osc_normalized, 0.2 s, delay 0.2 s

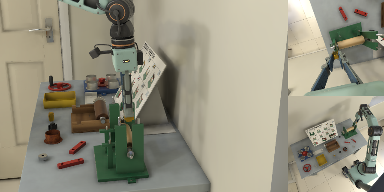R 614 -272 222, 5 -1 -100, 0 100 -1, 20. Base. Camera 477 -1395 658, 15 93 -33, 99 -16 -1

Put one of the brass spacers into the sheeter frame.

[0.000, 0.000, -0.052, 0.000, 0.000, 0.000, 1.00, 0.000, 0.000, 0.000]
